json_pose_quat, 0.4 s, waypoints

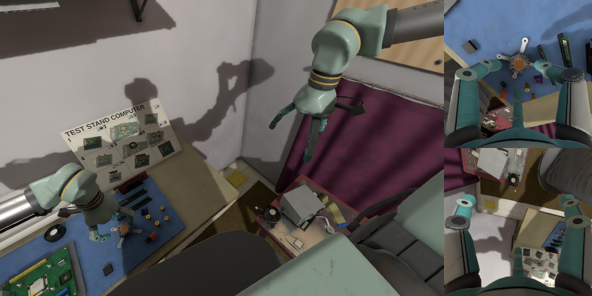R 340 -396 1145, 0 0 -100, 0 100 0, 142, tips 0 -82 147, 71 41 147, -71 41 147. L 457 179 885, 0 0 -100, 96 27 0, 64, tips 0 40 147, 35 -20 147, -34 -20 147. Base. Camera 99 -37 1473, 63 -30 -71, -43 -90 0
{"right": {"position": [0.340, -0.396, 1.145], "rotation": [0.001, 0.000, -1.000, -0.001], "gripper": 0.142, "thumb": [0.000, -0.082, 0.147], "index": [0.071, 0.041, 0.147], "middle": [-0.071, 0.041, 0.147]}, "left": {"position": [0.457, 0.179, 0.885], "rotation": [0.001, -0.604, -0.797, -0.001], "gripper": 0.064, "thumb": [0.000, 0.040, 0.147], "index": [0.035, -0.020, 0.147], "middle": [-0.034, -0.020, 0.147]}, "base": [0.000, 0.000, 0.000]}

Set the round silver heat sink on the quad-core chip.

{"left": {"position": [0.459, 0.175, 0.829], "rotation": [0.001, -0.602, -0.799, -0.001], "gripper": 0.065, "thumb": [0.000, 0.041, 0.147], "middle": [-0.035, -0.021, 0.146]}}
